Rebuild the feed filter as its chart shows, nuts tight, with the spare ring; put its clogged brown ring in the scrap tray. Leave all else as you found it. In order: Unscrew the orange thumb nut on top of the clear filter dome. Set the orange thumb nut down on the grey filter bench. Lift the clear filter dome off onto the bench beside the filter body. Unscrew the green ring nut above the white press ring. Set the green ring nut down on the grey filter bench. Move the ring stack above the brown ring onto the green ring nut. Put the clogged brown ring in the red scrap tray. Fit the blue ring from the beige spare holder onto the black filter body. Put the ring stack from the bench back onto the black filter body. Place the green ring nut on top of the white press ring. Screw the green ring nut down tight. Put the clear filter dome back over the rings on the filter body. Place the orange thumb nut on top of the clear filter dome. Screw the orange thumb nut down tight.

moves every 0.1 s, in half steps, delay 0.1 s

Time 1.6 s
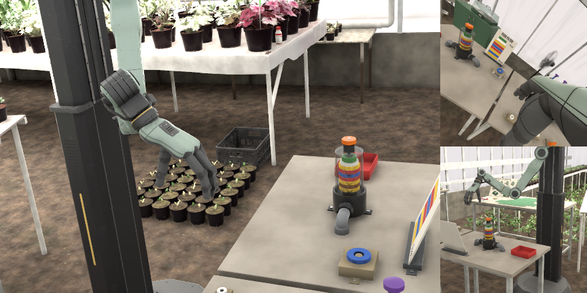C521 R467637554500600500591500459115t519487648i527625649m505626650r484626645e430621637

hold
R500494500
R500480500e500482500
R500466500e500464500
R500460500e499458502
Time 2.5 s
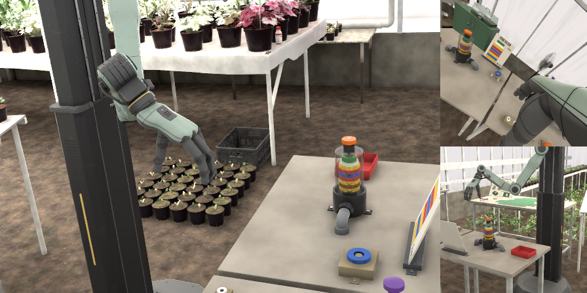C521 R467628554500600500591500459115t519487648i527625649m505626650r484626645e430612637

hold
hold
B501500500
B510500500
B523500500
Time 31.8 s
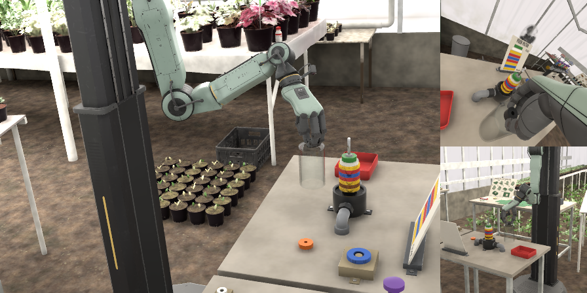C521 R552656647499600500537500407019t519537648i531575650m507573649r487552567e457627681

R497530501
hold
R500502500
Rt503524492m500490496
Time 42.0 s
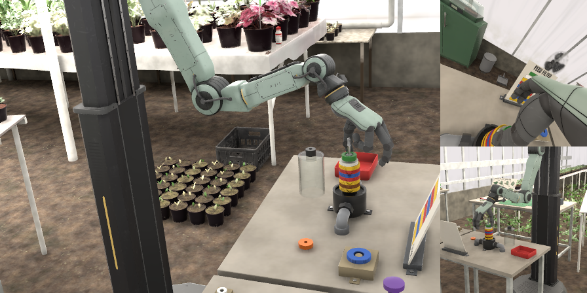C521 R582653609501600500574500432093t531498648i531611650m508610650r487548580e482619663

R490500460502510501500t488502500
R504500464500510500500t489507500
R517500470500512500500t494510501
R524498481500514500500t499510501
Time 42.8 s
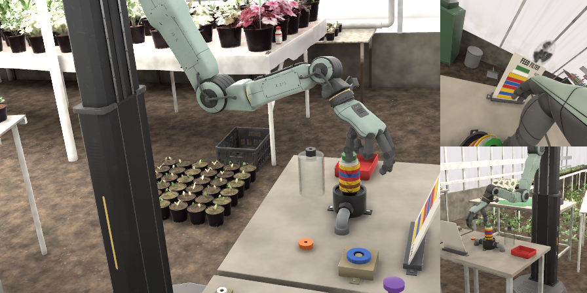C521 R583653598500600500560500420088t507504647i531611650m508610650r487548580e488616659

R504504537500514500500t514495501
R488504537500514500500t512488500
R471504527500514500500t507484499
R461502517499514502500t500482499
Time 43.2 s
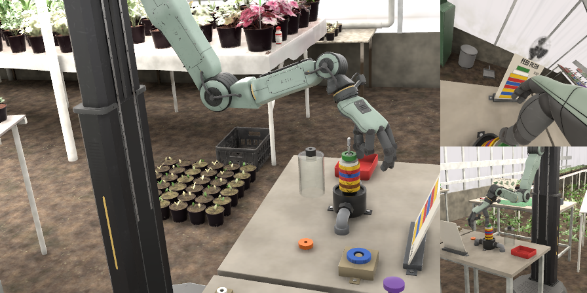C521 R585653604500600500552500415077t525514649i531611650m508610650r487548580e489616662

R457502503501514503500t495485499
R460502489500512500500t494490499
R466502474500512500500t492497499
R475500467500512500500t491503500
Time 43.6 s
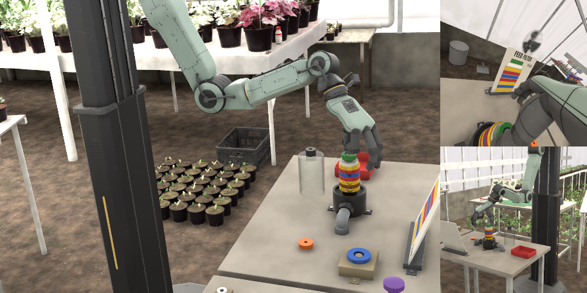C521 R577653605500600500543500410099t530492648i531611650m508610650r487548580e485619665

R488498464499512502500t490508501
R502498460499512502500t489513501
R519500467500514500500t496514501
R526502478500514500500t502511501
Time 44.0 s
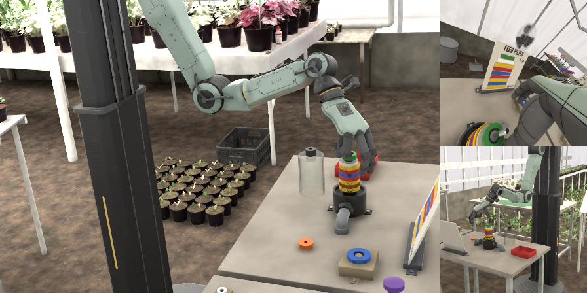C521 R574652598500600500534500406097t514495647i531611650m508610650r487548580e485618662

R529500482t506506501
R526498482t506502501
R514498487t504499501
R502498492t502497500
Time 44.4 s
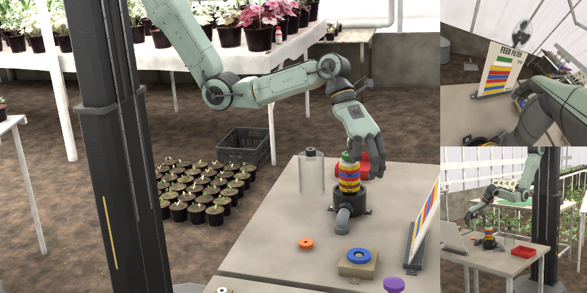C521 R579653594499600500529501404086t517505648i531611650m508610650r487548580e492614659

Rt501497500
R500500500
R505500503t501502500i500498500m500498500
R524500514t501506500i500495500m500495500
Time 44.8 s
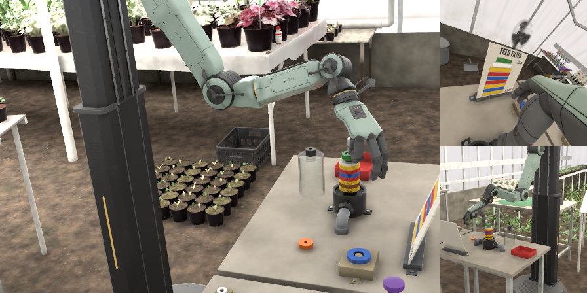C521 R580653592500600500529500404089t519502649i531611650m508610650r487548580e492614659

R542500528t500509500i500492500m500492500
R536500546t500510500i500490500m500490500
R514500561t500511500i500489500m500489500
R484500562t500510500i500489500m500489500
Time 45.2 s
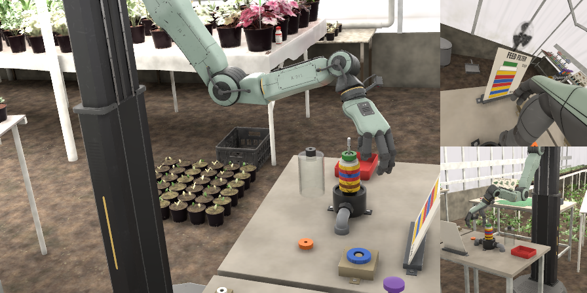C521 R586653598500600500529500404072t519511649i531602650m508602650r487548580e496612660

R460498555t500510500i500489500m500489500
R441498547t500509500i500490500m501489500
R435500539t500509500i500490500m501490500
R453502519t497497500i500495500m500495500
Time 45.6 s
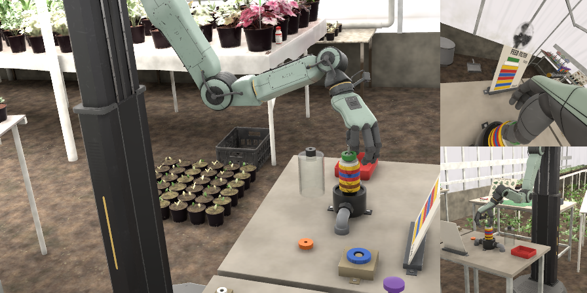C521 R579652611500600500529499404046t522522649i531588650m508588650r487548580e488618667

R482502504i500495500m500495500
Rt500503499i500498499m500498499
Rt501517498i499494499m500494498r500501498
Rt502527494i499490497m499490496r500500496
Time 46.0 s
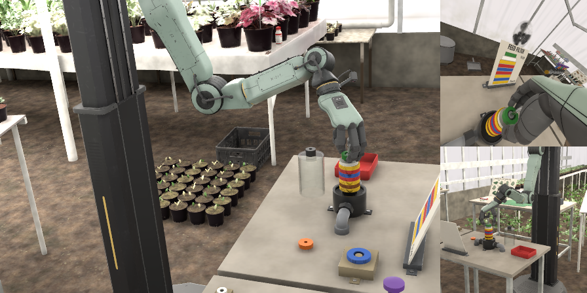C521 R573653614500600500529500404040t519522649i531581650m508580650r487548580e483620669

R500498500t502529492i498486496m499487495
R500494500r500500496
R501492498500496500500t502528492i498485496m500486495r500500497
R501496498500470500500r500500497
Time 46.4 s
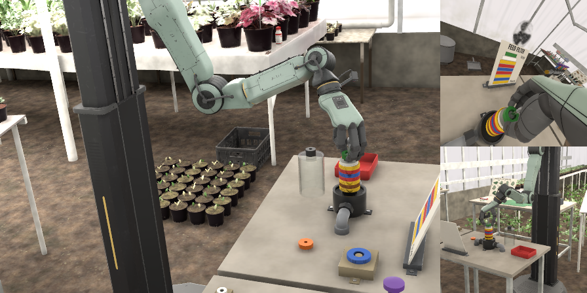C521 R573652614500600500529500404030t520530648i530580649m508578649r487548575e483620669

R500500500500442500500t502525493i499486497m500488496r500501497
R498498499501432498500t502520495i499490497m499491497r500501497
R498498499501432498500t502521495i498489497r500501497
R500498500501432498500r500501497
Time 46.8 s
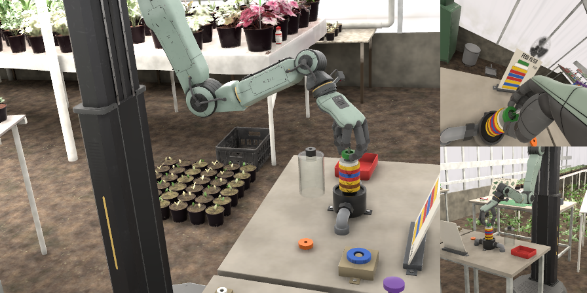C521 R573652614499600500560500420031t520529648i531579650m508578649r487549571e478622668

R500500500500434500500
R500500500500432500500t501520495i499490497r500501498
R500500500501432498500r500502499
R498498499501432498500t501519495m500492497
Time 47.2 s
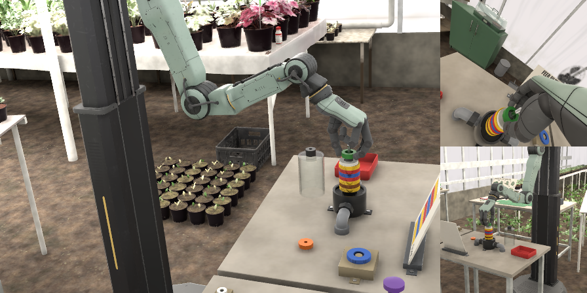C521 R574652614499600499592501461031t520529648i531579650m507578649r487550568e475622664

R498488499501452498500
R501474498503480499500t501519495m500491497
R500456500502496501500t501521495i498489497
R499440502m500490497
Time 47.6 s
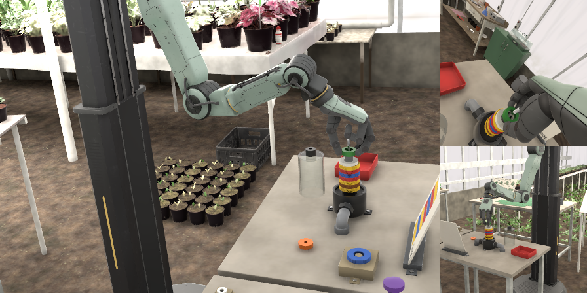C521 R573649613500600500600500494031t520529648i531579650m508578649r487552567e478620659

R499442502m500490496
R500454500
R501472498t501520495m500491496
Rt501514497i499492498m500494498
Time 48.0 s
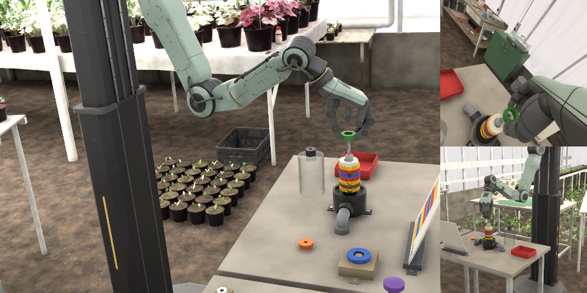C521 R573637614500600500600500494031t520529648i531579650m508578649r487552567e481618656

hold
Rt501515497
hold
R492496493500504500500
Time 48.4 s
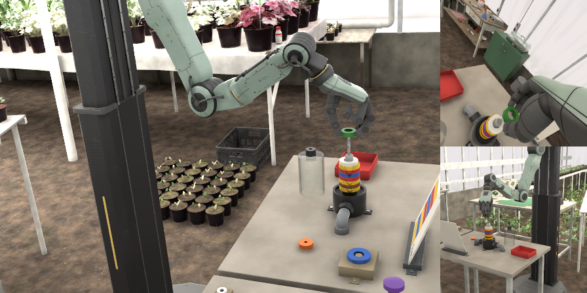C521 R573636614500600500600500494031t519529649i531579650m508578649r487552567e482618656

R484494484500510500500
R468498475500518500500
R451506468500526500500
R441524471500532500500
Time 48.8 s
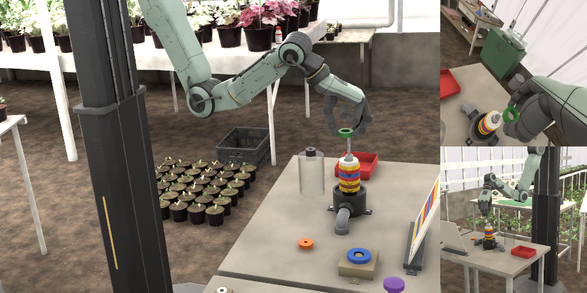C521 R570635610500600500599500486031t519528649i531579650m508578649r487552567e479619656

R437544481500536500500
R438566493499536502500t501517496i499491498m500492497
R440582505499534502500t502519495i499490497
R443590512500532500500t502521495i498489497m499491497
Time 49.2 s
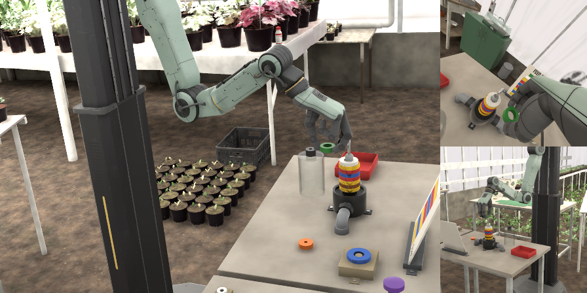C521 R556644606500600500592500461031t519528649i531579650m508578649r487552567e468624663

R446592515500530500500
R447592516497528501500m499490496
R449592517497528501500
R449592517500528500500
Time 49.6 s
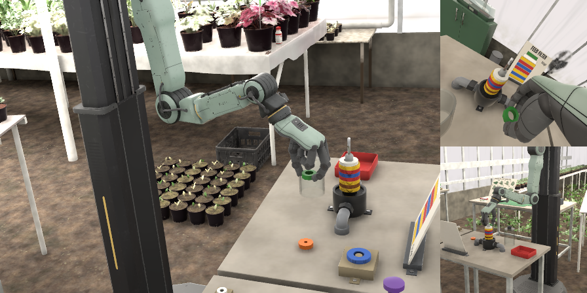C521 R544664608500600500580500441031t520529648i530579650m507578649r487552567e453628676

R450590515500528500500t502522495
R460584510499522502500
R475576507499512502500
R489558503500506500500
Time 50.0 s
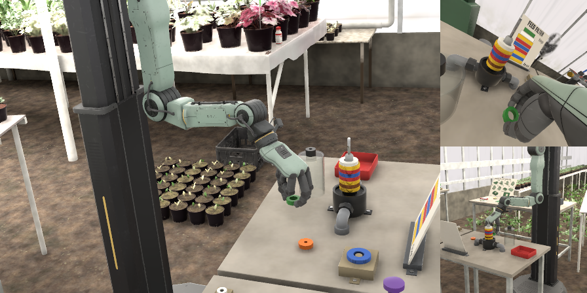C521 R534684611500600500567500426031t520529649i530579650m507578649r487552567e443628685

R497538501t501520495m500492497
R502518501
R502506501
hold
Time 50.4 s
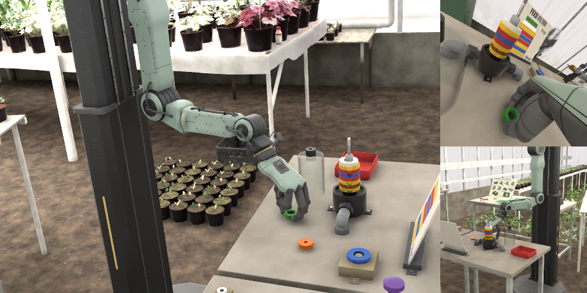C521 R532693612500600501565500424031t519529649i530579650m508578649r487552567e442628685

hold
R500504500500498500500t501513497i499493498m500495498
Rt500503500i500498500m500499500
Rt500499500i500501500m500501500
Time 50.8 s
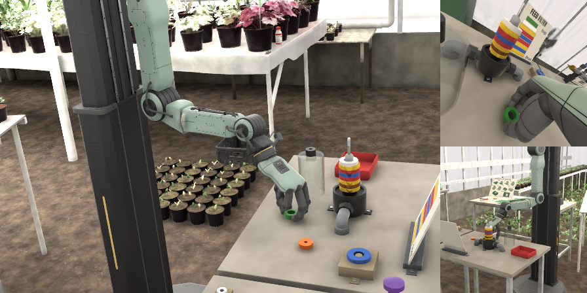C521 R532693612500600501565501424031t519529649i530579650m508578649r487552567e442628685

hold
R499502502t500499500i500501500m500501500
Rt500499500i500501500
Rt500496500i500504500m500503500
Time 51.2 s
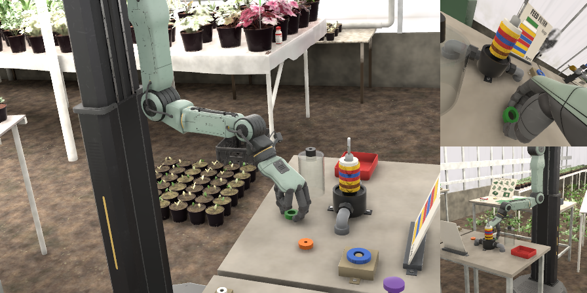C521 R532693612500600501566500424035t519527649i531581650m508580650r487552567e442628685

R499498502t500492500i500509500m500510500r500498504
R500484500t500488500i500514500m500513500r500497507
R501468498500502500500t500488500i500514500m500513500r500497508
R506460497503504495500t500491500i500511500m500511500r500499507
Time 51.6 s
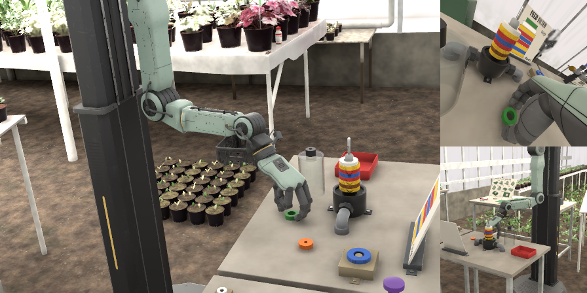C521 R532691612500600501565500424056t519518649i531593650m508592650r487549573e442628685

R511460497509504489500t500492500i500509500m501510500r500500505
R518466492514506483500t501491500i500509500m501510500r500500503
R523474488519508479500t501490500i500509500m500510500
R527476485522508473500m500507500
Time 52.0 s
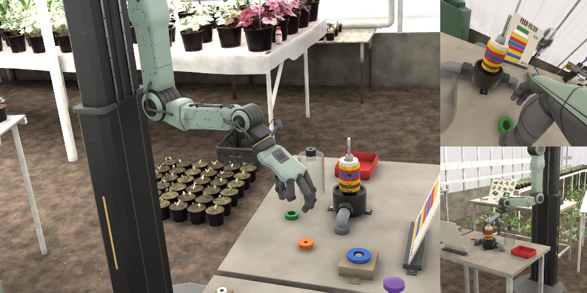C521 R536683611510599508562500422080t519506649i531606650m508605650r487549579e443628685

R527478488521510471500t500497500m500504500
R527478488519510470500i500501500
R526478490519510470500
R526480490519510470500
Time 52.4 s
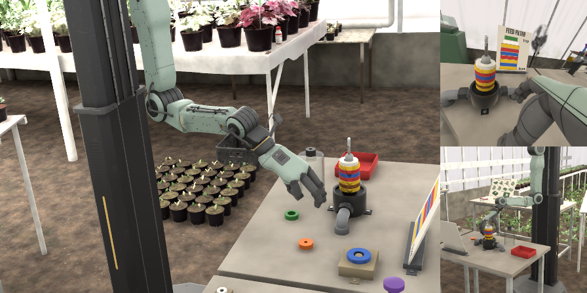C521 R543677609533592522556500417090t520501649i531610650m508610650r487549579e446628683

R529480489519510470500
R529480489519510470500
R526480490517510470500
R525482491517508470500
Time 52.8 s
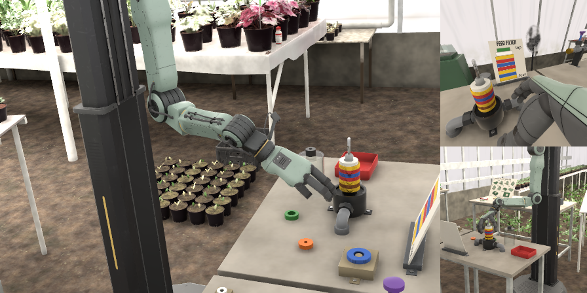C521 R550672607554578532550500413090t520501649i531610650m508610650r487549579e447628681

R525484493516508472500
R519488495512508479500
R512494495507506488500
R505496498502502492500
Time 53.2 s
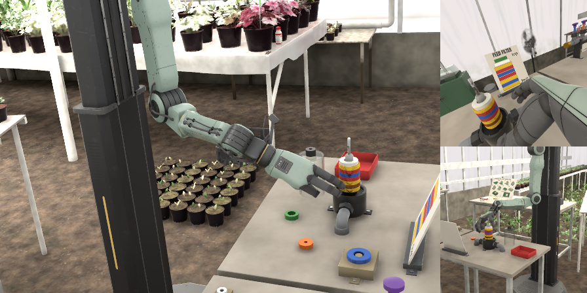C521 R556668606569563535545501411090t520501649i531610650m508610650r487549579e448628679

hold
R500500500500500500500
hold
hold
Rt500498500i499503500m499494499
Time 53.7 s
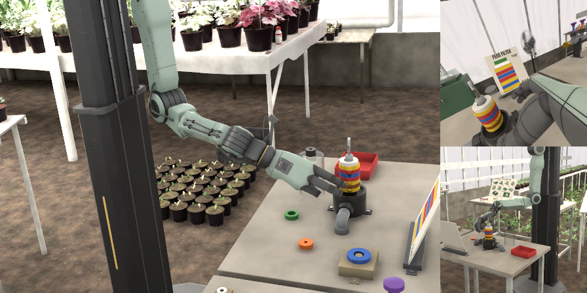C521 R556668605570562535545500411090t520501649i531610650m508610650r487549579e448628679

Rt500494500i495508500m498469489
Rt500489500i493511500m498451468
Rt500489499i492510499m500455450
Rt500492498i493506498m504475460
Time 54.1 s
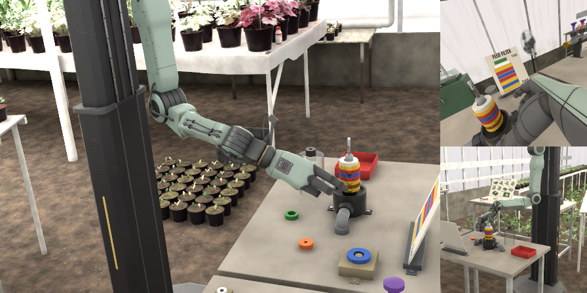C521 R556668605570562535545500411083t519492649i525622650m504567626r487549579e448628679

Rt500497499i496502499m502492479
Rm500497492
Rm500500493
hold
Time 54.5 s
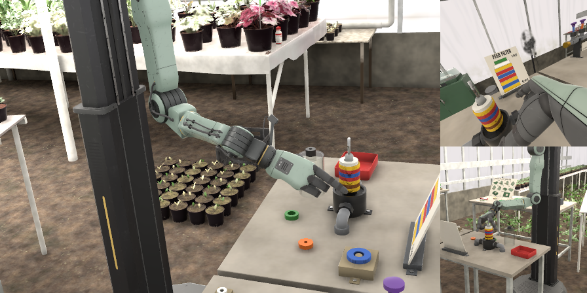C521 R556668605570562535545500411082t519487647i520625649m508552594r487549579e448628679

R502500501t500506501i500498500
R514506508t500510501i500495501
R531512515t500512501i500492501
R551516524t500511500i500491501
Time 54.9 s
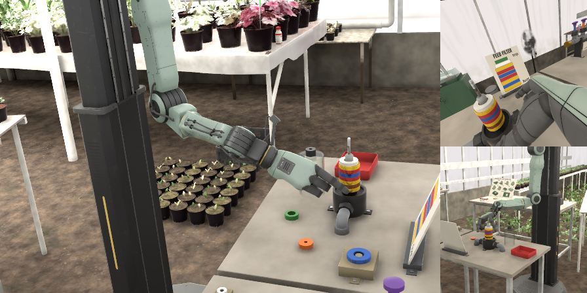C521 R558669606570562535545500411072t519495649i520621649m508553590r487549579e449628679

R565516532t500510500i500490500
R557510530t500510500i500490500
R538504522t500511500i500490500
R519500511t500511500i500490500
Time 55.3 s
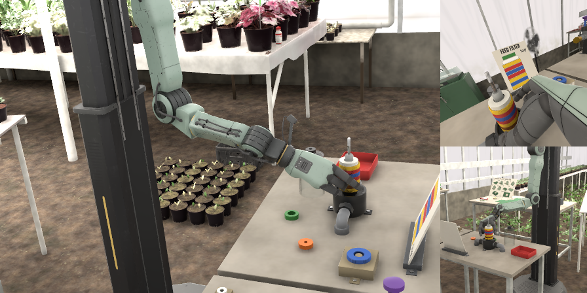C521 R570672613570562535545500411053t519508649i520607650m508553590r487549579e452628677

Rt500511500i500490500
Rt500510500i500490500
Rt500502500i500490500
Rt500497500i500495500
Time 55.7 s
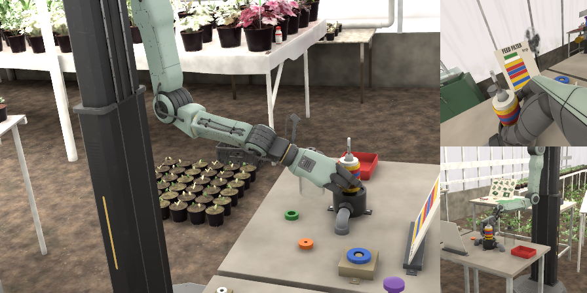C521 R572672613570562535545500411033t519521649i520594650m508553590r487549579e453628676

Rt500498500i499500500
Rt501511499i501490499m500500498r500500499
R500498500t502524496i503478496m500499496r500500496
R500486500t502531493i504470493
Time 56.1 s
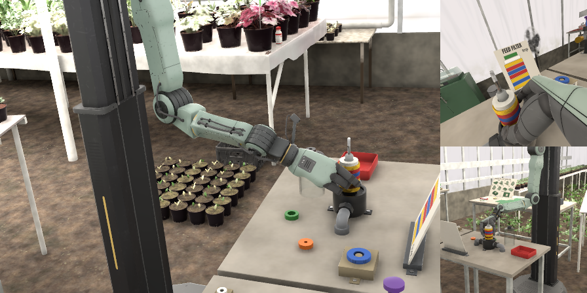C521 R572672613570562535545500411031t520521649i520590650m508553588r487549579e453628676

R500470500t502527494i503474494m500500496r500500496
R500448500t502525494i503476494m500500496r500500497
R500428500t502521496i503479496m500500496r500500497
R500416500t502517497i503483497m500500496r500501497
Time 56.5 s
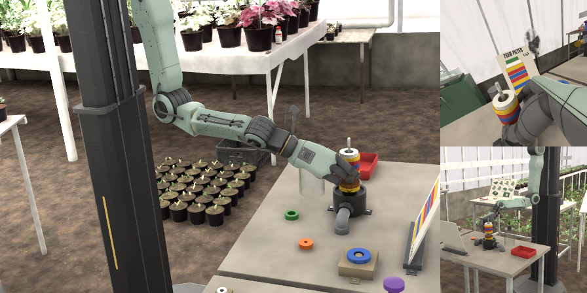C521 R572663613570562535545500410029t519523648i519589650m508552583r487549573e452628677

R500414500t501515498i502485498m500500496r500501497
R501416498t501513498i501487498m500500496r500501497
R501422498t501511498i501489498r500501497
R500440500t501510499i501490499m500501498
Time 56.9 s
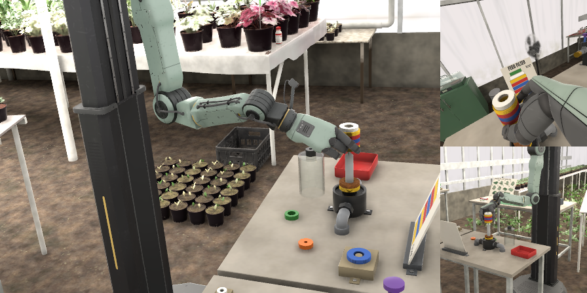C521 R572645613570562535544500410030t519522649i519590650m508552578r487550570e453628676

R500458500t501509499i501491499r500501498
R502478501m500502499r500501499
Rm500501499
Rt501509499
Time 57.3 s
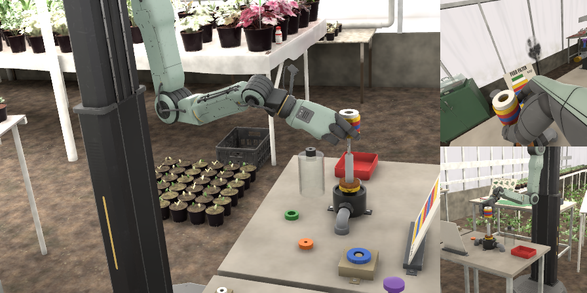C521 R572637613570562535545500411031t519522649i519590650m508554576r487551567e454627675

Rt501508499i501491499
R498498499i501492499
R489494499500498500500
R478488499500496500500
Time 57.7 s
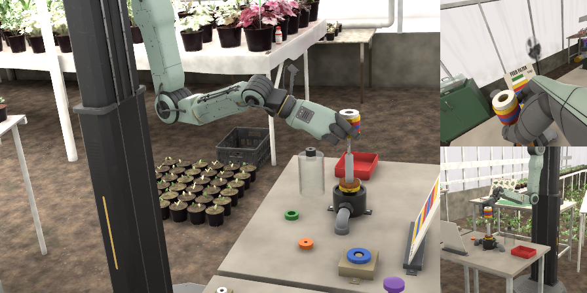C521 R572637613570562535545500411031t519522649i519590650m508554576r487551567e454627675

R463490497500494500500
R447500496501490498500
R438522495501488498500
R437544494500488500500
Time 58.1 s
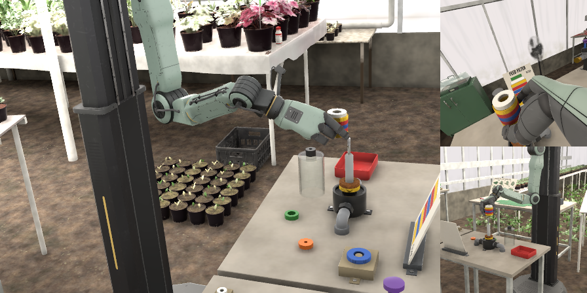C521 R562637613569561540550500413031t519522649i519590650m508554576r487551567e451628677

R443564495500490500500
R451574498501492498500
R454580497500492500500
R456578496500492500500
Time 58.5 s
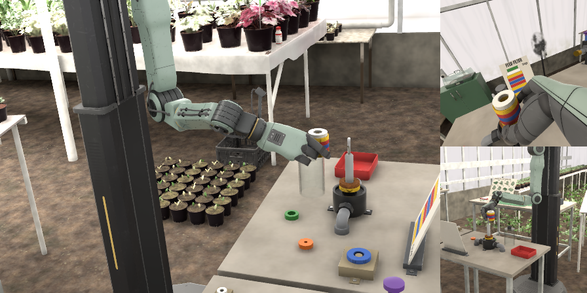C521 R550651612566561545556500417031t519522649i519590650m508554576r487551567e447628681

R456578496500492500500
R456580496500492500500
R456580496500492500500
R458578497500492500500
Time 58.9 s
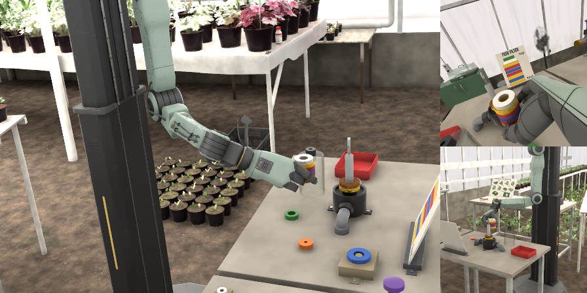C521 R540669611563560549561499421031t519522649i519590650m508554576r487551567e446628683

R460576498499494502500
R465574497499494502500
R478564499
R489550499
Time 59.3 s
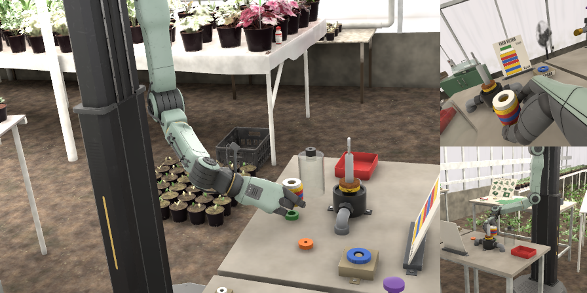C521 R532685611561560552565499424031t519522649i519590650m508554576r487551567e447628679

R496534500i502491499
R500520500
R500510500
hold
